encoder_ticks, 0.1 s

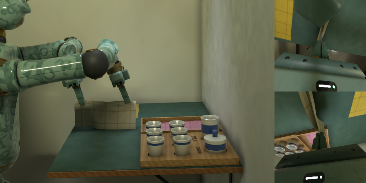R joints 112 22 -91 97 -140 113 55, 582 -80 117, 32 -11 -94, 30 95 -1, 2. L joints 112 11 -86 120 119 -111 126, 412 -26 117, 25 -9 -96, -32 -95 0, 2. Torso joints 193. Base. Camera 192 -1526 467, 28 94 -21, 95 -30 -4
3325,2293,1018,3147,455,3332,2675,2,3326,2175,1066,3410,3399,786,3482,2,193,0,0,2048

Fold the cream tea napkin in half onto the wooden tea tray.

3357,2289,1025,3137,476,3354,2654,0,3367,2177,1083,3399,3448,784,3473,1,193,0,0,2048
